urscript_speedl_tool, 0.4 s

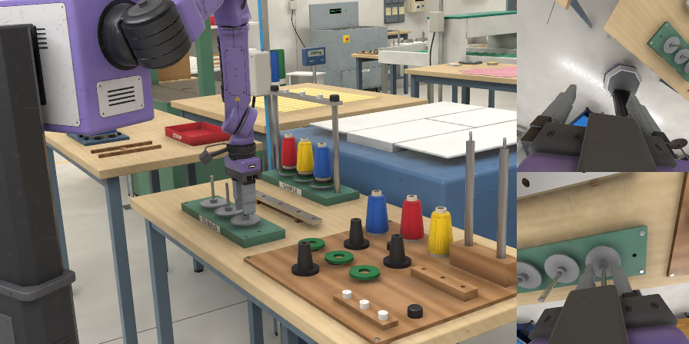R -60 477 1536, 0 100 0, 48 0 -88, 33. L -473 171 1760, 0 100 0, 81 0 -59, 94. Base. Camera 534, -1 25 97, 100 6 0

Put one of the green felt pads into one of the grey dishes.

speedl(in_tool([0.018, 0.072, -0.117, -0.01, -0.01, 0.00]), a=5) # right
rq_move(57) # right
speedl(in_tool([0.000, 0.000, 0.000, 0.00, 0.00, 0.00]), a=5) # left
rq_move(0) # left
set_base([0.000, 0.000, 0.000])
